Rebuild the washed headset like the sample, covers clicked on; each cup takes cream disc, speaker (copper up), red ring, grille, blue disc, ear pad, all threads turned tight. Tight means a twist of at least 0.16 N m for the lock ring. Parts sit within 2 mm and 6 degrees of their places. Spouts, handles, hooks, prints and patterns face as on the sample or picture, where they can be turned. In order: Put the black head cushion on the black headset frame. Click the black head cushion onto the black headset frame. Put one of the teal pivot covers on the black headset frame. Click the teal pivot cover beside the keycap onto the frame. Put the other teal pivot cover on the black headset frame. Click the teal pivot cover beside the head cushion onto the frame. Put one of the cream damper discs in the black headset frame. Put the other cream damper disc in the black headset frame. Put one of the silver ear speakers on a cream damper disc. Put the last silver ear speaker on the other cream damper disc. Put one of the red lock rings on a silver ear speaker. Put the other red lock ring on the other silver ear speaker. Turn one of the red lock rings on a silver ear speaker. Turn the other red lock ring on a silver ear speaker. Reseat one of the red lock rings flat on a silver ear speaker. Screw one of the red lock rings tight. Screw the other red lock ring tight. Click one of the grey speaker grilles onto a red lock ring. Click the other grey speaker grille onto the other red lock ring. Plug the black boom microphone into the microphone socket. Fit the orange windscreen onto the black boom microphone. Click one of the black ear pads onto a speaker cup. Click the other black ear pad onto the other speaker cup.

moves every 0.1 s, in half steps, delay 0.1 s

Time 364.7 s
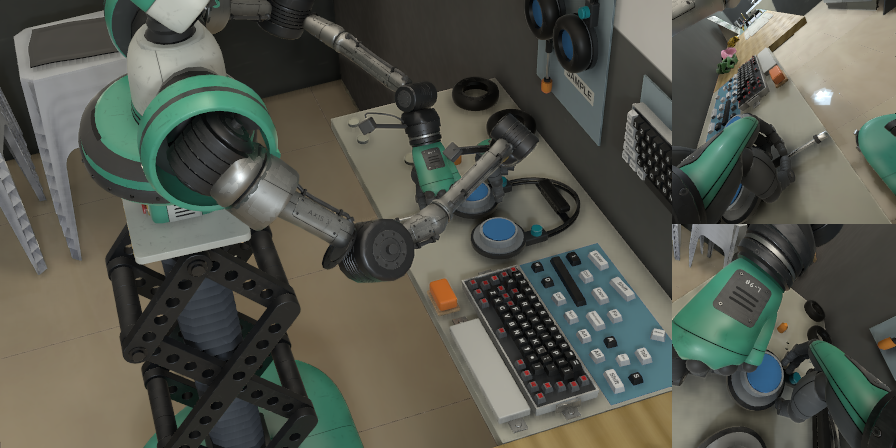C542 R545805609501600500487500599049t506518623i520587625m505578625r491540563l479539557e491761527 L515810600495600498468500595000t520463606i519447608m507455562r490457556l478458551e454743682

Rt505497500i502498500r499500502l500500502 Lt499507500i499491500m500501504r500502504l501502502
Rt503499500i501496500 Lt498507500i498490500m500501506r500501503l501502503
Ri500496500 Lt498504500m500500506r500502507l501502506
Ri500496500 Lm500500506
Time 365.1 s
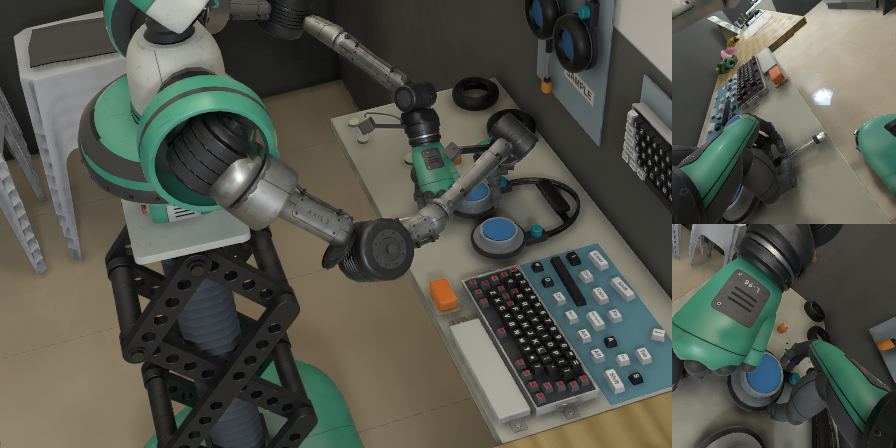C542 R545805609501600500487500599060t514511624i523587625m506583625r490540565l479539560e491761527 L515810600495600498468500595009t519470606i518437608m507456567r490458559l479460553e454743682

Ri500496500 Lm500501505r500500504
Lm500501504r500500502l500500502
Lt500501500m500501503r500500502l500500502
hold
